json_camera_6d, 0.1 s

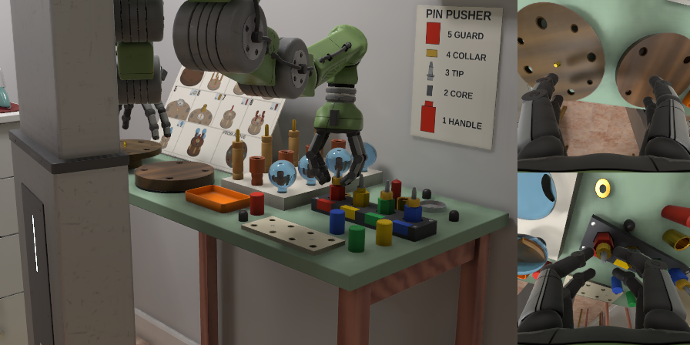R 152 10 1450, -5 99 11, 94 8 -32, 27, tips 19 -21 147, 18 22 146, -18 21 146, -18 -21 147. L -283 -103 1741, 0 97 25, 77 16 -62, 126, tips 18 74 147, 18 -74 147, -18 -74 147, -18 74 147. Base. Camera 448, 0 -97 -25
{"right": {"position": [0.152, 0.010, 1.450], "rotation": [0.330, -0.087, 0.940, 0.943, 0.085, -0.323], "gripper": 0.027, "thumb": [0.019, -0.021, 0.147], "index": [0.018, 0.022, 0.146], "middle": [-0.018, 0.021, 0.146], "ring": [-0.018, -0.021, 0.147]}, "left": {"position": [-0.283, -0.103, 1.741], "rotation": [0.639, -0.193, 0.744, 0.769, 0.162, -0.618], "gripper": 0.126, "thumb": [0.018, 0.074, 0.147], "index": [0.018, -0.074, 0.147], "middle": [-0.018, -0.074, 0.147], "ring": [-0.018, 0.074, 0.147]}, "base": [0.000, 0.000, 0.000]}

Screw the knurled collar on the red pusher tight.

{"right": {"position": [0.154, 0.009, 1.450], "rotation": [0.222, -0.103, 0.970, 0.975, 0.057, -0.217], "gripper": 0.014, "thumb": [0.019, -0.016, 0.147], "index": [0.018, 0.013, 0.146], "middle": [-0.018, 0.016, 0.146], "ring": [-0.018, -0.016, 0.147]}, "left": {"position": [-0.283, -0.103, 1.740], "rotation": [0.639, -0.194, 0.744, 0.769, 0.163, -0.618], "gripper": 0.126, "thumb": [0.018, 0.074, 0.147], "index": [0.018, -0.074, 0.147], "middle": [-0.018, -0.074, 0.147], "ring": [-0.018, 0.074, 0.147]}, "base": [0.000, 0.000, 0.000]}
